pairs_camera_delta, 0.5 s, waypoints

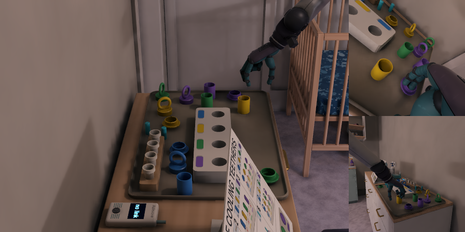R 287 -118 1745, 4 87 48, -100 3 2, 55, tips 15 12 124, 24 82 125, 6 82 125, -10 40 66, -21 39 60. Base. Camera 839, -4 -87 -48

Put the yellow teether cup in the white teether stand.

position x=-17 y=-2 z=-22 rotation rx=+0.1 ry=+0.0 rz=+0.1 thumb thumb_x=+0 thumb_y=+0 thumb_z=+0 index index_x=+0 index_y=+0 index_z=+0 middle middle_x=+1 middle_y=+0 middle_z=+0 ring ring_x=+0 ring_y=+0 ring_z=+0 little little_x=+0 little_y=+0 little_z=+0 | base forward=+0 left=+0 turn_left=+0.0
